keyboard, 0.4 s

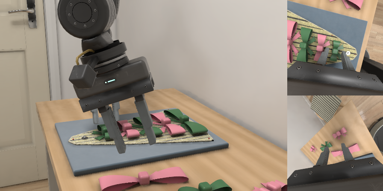R -11 223 487, 33 94 -5, -94 33 4, 40. L -89 291 766, 12 94 -31, -93 1 -36, 40. Camera 1114, 0 29 96, 100 -1 0

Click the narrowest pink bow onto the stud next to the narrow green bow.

R> d80 f7 w17 i9 e13 l1 L> a6 r45 w79 i1 q6 l2
